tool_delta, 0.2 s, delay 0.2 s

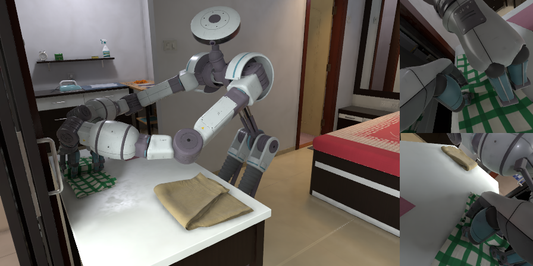R -487 515 1165, -2 100 -3, 60 -1 -80, 7, tips 23 50 149, 29 75 152, 6 80 153. L -573 516 1099, -4 100 -3, 71 1 -71, 10, tips 23 -48 149, 30 -75 152, 6 -81 153. Base. Camera 1394, -1 30 95, 100 3 0

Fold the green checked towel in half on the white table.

R500500504500500500511t499491503i501504502m500500500 L500500505500500500510t499508503i500496502m500500502 B500500500
